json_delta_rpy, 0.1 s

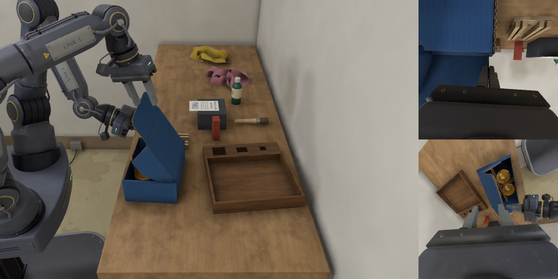R 464 -96 305, 27 1 -96, -84 48 -24, 45. L 476 35 117, 91 -24 -34, 27 96 5, 2. Base. Camera 483 -943 772, 15 80 -58, 99 -17 2

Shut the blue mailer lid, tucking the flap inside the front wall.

{"right": {"position": {"x": 6.9, "y": 4.0, "z": -7.5}, "rotation": {"roll": -1.5, "pitch": 0.5, "yaw": 3.6}}, "left": {"grip": 0.00}}
